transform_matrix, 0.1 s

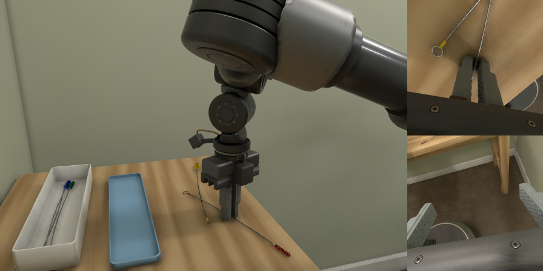R 453 -25 232, -2 82 -57, 100 0 -5, 110. L 325 534 12, 0 0 -100, 39 -92 0, 9. Camera -212 743 349, 92 -26 -30, -28 -96 0
right matrix: 0.041 0.999 -0.023 0.453 0.567 -0.005 0.824 -0.025 0.823 -0.046 -0.566 0.232; gripper: 0.110
left matrix: 0.921 0.389 0.001 0.325 0.389 -0.921 0.000 0.534 0.001 0.000 -1.000 0.012; gripper: 0.009

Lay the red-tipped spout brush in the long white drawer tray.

right matrix: 0.041 0.999 -0.023 0.454 0.567 -0.004 0.824 -0.024 0.823 -0.047 -0.566 0.232
left matrix: 0.922 0.388 0.001 0.325 0.388 -0.922 -0.002 0.534 0.000 0.002 -1.000 0.011; gripper: 0.008
